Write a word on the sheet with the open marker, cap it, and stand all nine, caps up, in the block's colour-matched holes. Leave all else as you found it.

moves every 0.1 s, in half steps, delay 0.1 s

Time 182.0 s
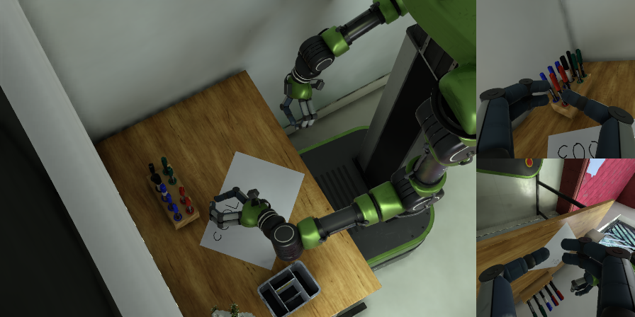C569 R538971454499567425558440445016t500483630i512516631m488516631e618887523 L481950391406516530534551579016t500517629i512484631m488484630e606916391

L566494470422534490500
L567494469424534487500
L567492466425534485500
L571492464425534482500
L573492465426534481500
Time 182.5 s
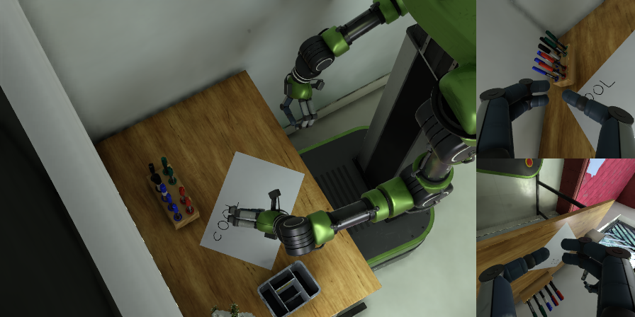C569 R538971454499567425558440445016t500483630i512516631m488516631e618887523 L496949384417543536554579529016t500517629i512484631m488484630e611915393

L571492464429534480500
L567492466435532480500
L555492472446526481500
L542492479460520484500
L524496488477512490500
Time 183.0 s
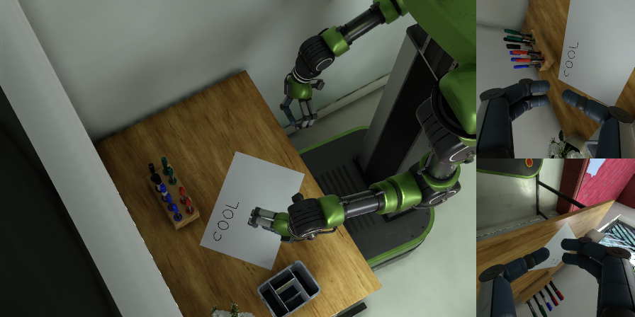C569 R538971454499567425558440445016t500483630i512516631m488516631e618887523 L512948376434571524566571475016t500517629i512484631m488484630e616915394

L511500496489506494500
hold
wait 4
L499500502
hold
hold
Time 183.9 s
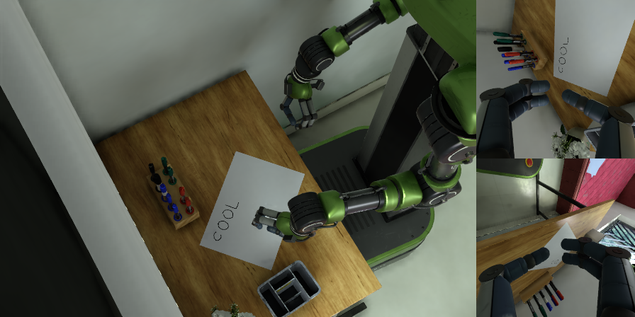C569 R538971454499567425558440445016t500483630i512516631m488516631e618887523 L513948375436574523567568470016t500517629i512484631m488484630e616915394

hold
hold
hold
hold
hold
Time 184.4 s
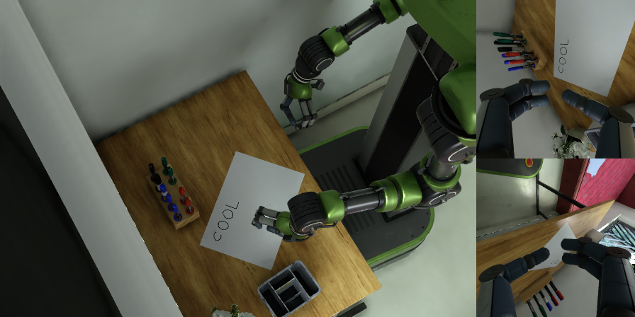C569 R538971454499567425558440445016t500483630i512516631m488516631e618887523 L513948375436574523567568470016t500517629i512484631m488484630e616915394

hold
hold
hold
hold
hold
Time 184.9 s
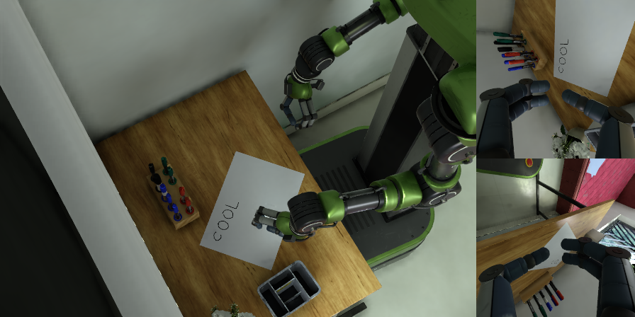C569 R538971454499567425558440445016t500483630i512516631m488516631e618887523 L513948375436574523567568470016t500517629i512484631m488484630e616915394

done
